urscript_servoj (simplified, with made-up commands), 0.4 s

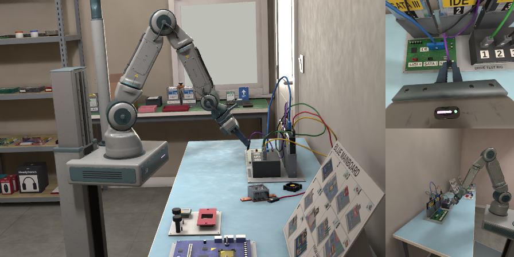R joints -27 23 -4 135 21 -16 -10, 515 170 89, 60 13 -79, 21 -98 0, 11. Torso joints 540. Base. Camera 810 -1696 571, -26 94 -22, 97 25 -5
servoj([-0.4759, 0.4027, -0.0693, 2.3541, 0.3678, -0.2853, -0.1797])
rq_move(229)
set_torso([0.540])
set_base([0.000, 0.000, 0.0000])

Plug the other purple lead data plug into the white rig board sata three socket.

servoj([-0.4905, 0.5444, -0.0210, 2.3613, 0.3564, -0.6754, -0.0849])
rq_move(255)
